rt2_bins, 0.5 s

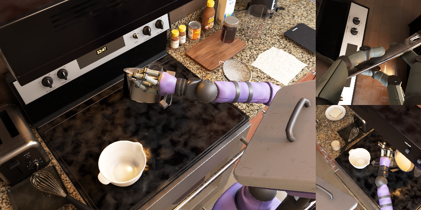R 558 248 1220, 81 59 0, -13 18 98, 12, tips 20 18 130, 18 45 147, -18 -9 133, -18 -42 147. Camera -52 638 1975, 48 -39 -78, -64 -77 -1

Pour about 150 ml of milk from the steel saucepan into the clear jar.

0 128 128 128 128 128 128 255 128 128 128 128 128 128 128 128 128 128 128 128
